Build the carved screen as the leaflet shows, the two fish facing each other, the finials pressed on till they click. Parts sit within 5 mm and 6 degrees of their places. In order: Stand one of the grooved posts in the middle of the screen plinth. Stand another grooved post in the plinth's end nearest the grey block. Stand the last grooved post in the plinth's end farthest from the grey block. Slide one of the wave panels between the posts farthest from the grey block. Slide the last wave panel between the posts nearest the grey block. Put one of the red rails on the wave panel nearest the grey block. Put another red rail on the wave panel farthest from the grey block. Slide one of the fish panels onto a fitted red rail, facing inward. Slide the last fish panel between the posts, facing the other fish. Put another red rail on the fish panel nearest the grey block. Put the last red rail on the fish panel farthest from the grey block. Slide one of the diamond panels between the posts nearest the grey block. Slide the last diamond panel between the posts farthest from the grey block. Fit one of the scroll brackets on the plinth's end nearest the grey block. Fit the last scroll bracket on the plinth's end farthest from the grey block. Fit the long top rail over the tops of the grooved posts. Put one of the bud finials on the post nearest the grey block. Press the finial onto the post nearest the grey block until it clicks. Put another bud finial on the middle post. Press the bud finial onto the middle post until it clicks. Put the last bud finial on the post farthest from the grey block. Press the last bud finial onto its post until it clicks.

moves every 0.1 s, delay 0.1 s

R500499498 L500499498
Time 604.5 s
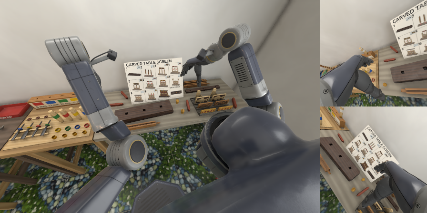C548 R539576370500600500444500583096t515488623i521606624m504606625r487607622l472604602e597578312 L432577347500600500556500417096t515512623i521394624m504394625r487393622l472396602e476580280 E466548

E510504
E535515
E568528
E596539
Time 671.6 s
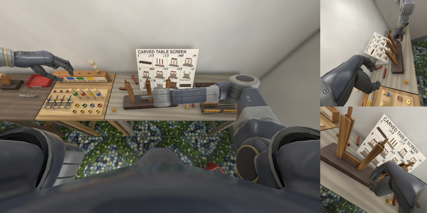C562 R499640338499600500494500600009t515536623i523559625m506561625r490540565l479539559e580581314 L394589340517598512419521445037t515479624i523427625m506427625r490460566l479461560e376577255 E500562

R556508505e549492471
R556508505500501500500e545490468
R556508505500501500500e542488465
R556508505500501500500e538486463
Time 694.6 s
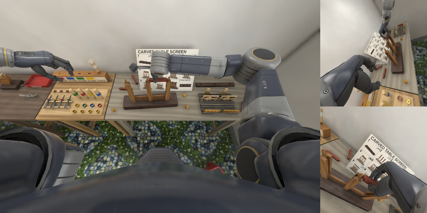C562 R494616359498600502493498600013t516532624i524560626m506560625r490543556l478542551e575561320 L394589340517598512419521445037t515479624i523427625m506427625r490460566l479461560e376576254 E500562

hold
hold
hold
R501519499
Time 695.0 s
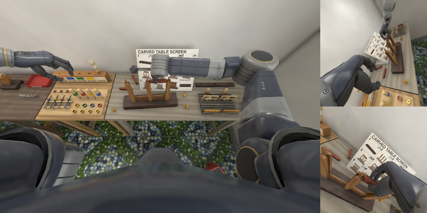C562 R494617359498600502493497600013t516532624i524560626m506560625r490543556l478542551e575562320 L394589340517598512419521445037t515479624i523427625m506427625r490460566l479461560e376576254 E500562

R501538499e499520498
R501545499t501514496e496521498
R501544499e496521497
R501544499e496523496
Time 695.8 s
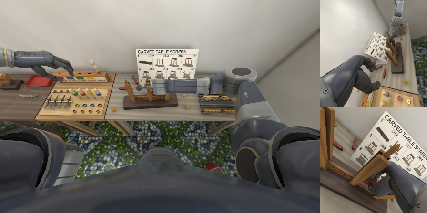C562 R494649359498600502493498600013t515532624i524560626m506560625r490543556l478542551e572578318 L394589340517598512419521445037t515479624i523427625m506427625r490460566l479461560e376576254 E500562

R501507499
hold
hold
R501500499
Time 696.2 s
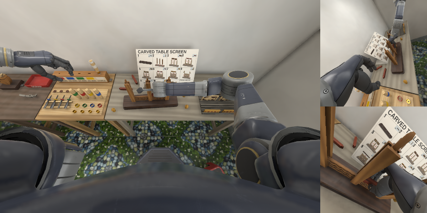C562 R494652359498600502493497600013t515532624i524560626m506560625r490543556l478542551e572579318 L394589340517598512419521445037t515479624i523427625m506427625r490460566l479461560e376576254 E500562

hold
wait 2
Rt500507498i499496499m500497499 L503511510495495500500t500496500i501503500m500504500
Rt500499500i500499500m500499500 L506524520491489500500
Rt500498500i500501500m500501500 L509530525489486500500i500503500m500504500
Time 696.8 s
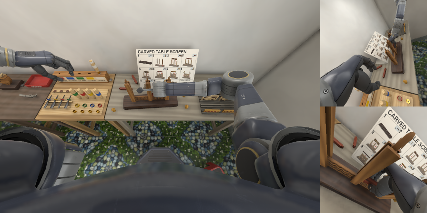C562 R494652359498600503493497600014t515531624i523560626m506561625r490543556l478542551e572579318 L395592343517598508422518440033t515477624i524429625m506429625r490460566l479461560e377577258 E500562

R501497499t500498500i500503500m500503500 L511531526489486501500t500497500i500504500m500503500
R501484498t500497500i500504500m500504500 L513532526490486502500t500501500i500499500m500500501e504502518
R501471497t500494500i500508500m500507500r500499502l500499501 L513532525491486502500t500496500i500501500m500502500r500500499l500500499e504501518
R502468490t500496500m500506500r500497504l501497503 L514533524492486502500t500499501i500501501m500501500r500500499l500499500e505501520
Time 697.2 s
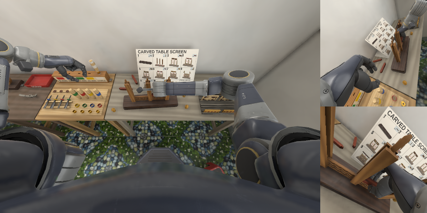C563 R494648358498600502493497600021t515528624i524564626m506564626r490543556l478542551e573576318 L399607354515599495437506423029t515475624i524431625m506432626r490460566l479461560e378578265 E500562

R502471481r500499505l500499504 L516534524492485503500t500497500i500502500m500503499l500499500e507503522
R502475472r500499503l500499503 L518535524492485504500t501491498i499506499m500506498r500500498l500500498
R503478465r500500502l500501504e504491501 L520536524493486504500t499500500i500501500m500499500r500500501l500501500
R504480463r500500502l501499504 L521537524495487505500t499503501m500498501r500500501
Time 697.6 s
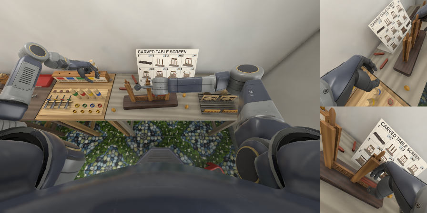C562 R494636349498600503493497600030t515525624i524570626m506569626r490541561l478540555e576572318 L406622364513598485455492411018t516468623i523435625m506437624r490460565l478461558e382580275 E500562

R506480464r500500502l501499504 L522537523496487506500m500497501
R514481473500496500500r500500502 L525537522497487506500
R524483485501491500500r500500502e532486490 L527537521499488506500e516506524
R535484494501487500500r500500502e548480481 L528536520500489506500
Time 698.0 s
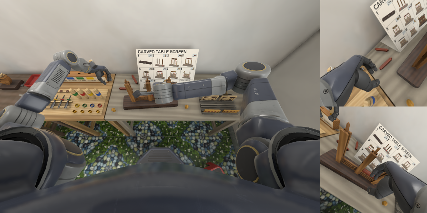C562 R499627337498600503489497599030t515524624i524570626m506569626r490541564l479539559e583568316 L416639375509598480474483405025t515473625i524434625m506433625r490460566l478461559e389583285 E500562

R542484498500484501500e557478469 L529536519501490507500
R546484499500483501500r500499501e561477458 L531535518502491507500
R547484500501482501500r500499501e557471450 L532533516503492506500
R547484501501482500500 L527526511504494505500
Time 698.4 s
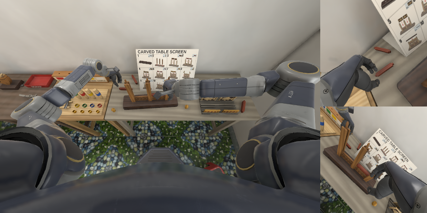C563 R514621336497600504469496595030t515524624i524570626m506569626r490541565l479539560e602560305 L426653382503598482488482402025t515473625i524434625m506433625r490460566l478461559e395586293 E500562

R547485502501482500500 L520517507504496503500
R542486501501483501500 L510508503
R538487502501485501500e517472456 L503502500501500501500
R536488502501486500500e514490461
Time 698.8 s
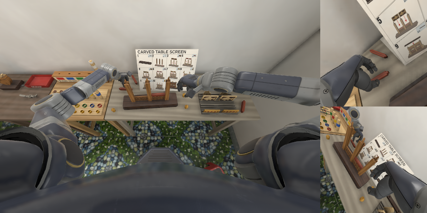C562 R533615337495600504445494583030t515524624i524570626m506569626r490540566l479539560e619545281 L435662387499599486495486401025t515473625i524434625m506433625r490460566l478461559e402589298 E500562

R536488502501486500500e513509464 L500499499500500500500
R537488502501485500500e512529467
R540487501501483501500e509538470 L500500499
R544485501501482501500
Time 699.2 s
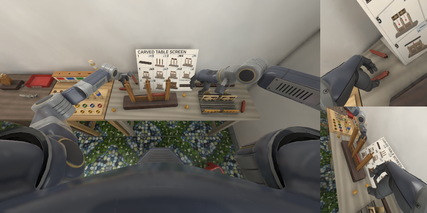C562 R550610338494600504429493570030t515524624i524570626m506569626r490540566l479539560e626547264 L435662387499599486495486401025t515473625i524434625m506433625r490460566l478461559e402589298 E500562

R546484501501481500500
R545485501501480500500
R538487501501483500500e499508504
R528490501500488500500e499501507
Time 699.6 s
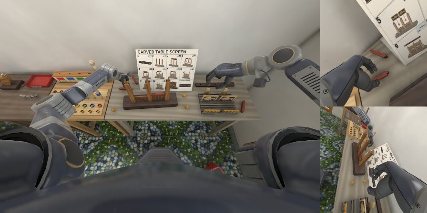C562 R572603339491600504411490545030t515524624i524570626m506569626r490540566l479539560e627560256 L435662387499599486495486401025t515473625i524434625m506433625r490460566l478461559e402589298 E500562

R515494500500493499500e500497505
R505498499
hold
hold
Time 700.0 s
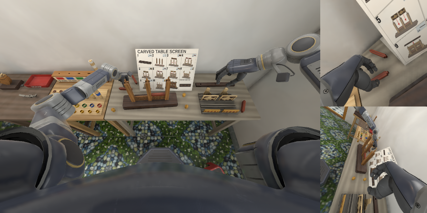C562 R578600339491600504408490538030t515524624i524570626m506569626r490540566l479539560e627559257 L435662387499599486495486401025t515473625i524434625m506433625r490460566l478461559e401589298 E500562

hold
hold
R499501499
R498501499
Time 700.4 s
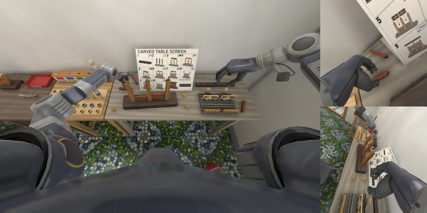C562 R578600340491600503408491538030t515524624i524570626m506569626r490540566l479539560e627558257 L435661387499599486495486401025t515473625i524434625m506433625r490460566l478461559e402589298 E500562

hold
hold
hold
L500509499
L500519499
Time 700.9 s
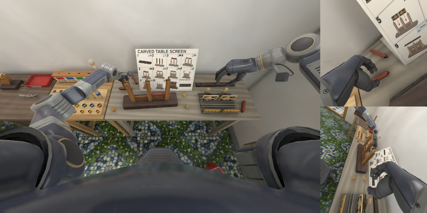C562 R577600340491600503408491538030t515524624i524570626m506569626r490540566l479539560e627559257 L435662387499599486495486401025t515473625i524434625m506433625r490460566l478461559e402589298 E500562

L500522499
L499519499t500494500i500505500m500504500
L499514499t500493500m500505500
L500509499t500494500i500506500m500505500e506501503
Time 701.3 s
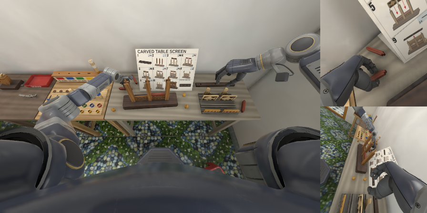C562 R577601340491600503408491538030t515524624i524570626m506569626r490540566l479539560e627559257 L434671387499599486495486401020t515470625i524436626m506435625r490460566l478461559e405593298 E500562

Lt500499500m500505500
Lt501496498i500502499m500501499
L499501498t501490497i499504499m500502499r500500499l501499499
Lt502484495i499506498m500504498r500500497l501499497
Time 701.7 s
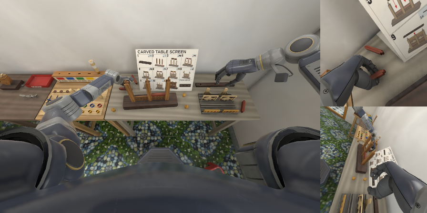C562 R577601340491600503408491538030t515524624i524570626m506569626r490540566l479539560e627559257 L435673387499599486495486401016t515469625i524439626m506439625r490460566l478461559e406593299 E500562

Lt502484496i499507498m500506498
Lr500500497l501500497
L500498499r500500497
L500488499r500500497l500500498
